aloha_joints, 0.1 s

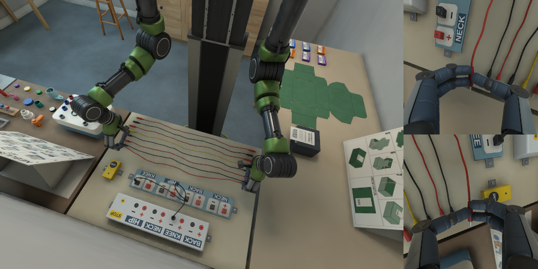R joints 21 -9 91 6 -106 -19, 385 -282 68, 34 19 -92, 94 -14 31, 0, tips 0 -9 126, 12 7 130, -12 8 130. L joints 18 -8 91 5 -107 -15, 390 274 69, 31 -16 -94, -95 -13 -29, 0, tips 0 9 126, 12 -8 130, -12 -8 130. Torso joints 813. Base. Camera 664 124 810, -52 -10 -85, -28 96 6
[0.308, -0.138, 1.587, 0.088, -1.876, -0.259, 0.00, 0.000, 0.009, 0.126, 0.012, -0.008, 0.130, -0.012, -0.008, 0.130, 0.362, -0.149, 1.589, 0.097, -1.857, -0.326, 0.00, 0.000, -0.009, 0.126, 0.012, 0.007, 0.130, -0.012, 0.008, 0.130, 0.813, 0.000, 0.000, 0.000]

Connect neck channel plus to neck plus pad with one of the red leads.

[0.391, -0.185, 1.641, 0.229, -1.805, -0.293, 0.00, 0.000, -0.007, 0.115, 0.012, 0.007, 0.120, -0.012, 0.007, 0.120, 0.411, -0.207, 1.643, 0.252, -1.779, -0.377, 0.00, 0.000, 0.007, 0.113, 0.012, -0.009, 0.120, -0.012, -0.008, 0.120, 0.813, 0.000, 0.000, 0.000]
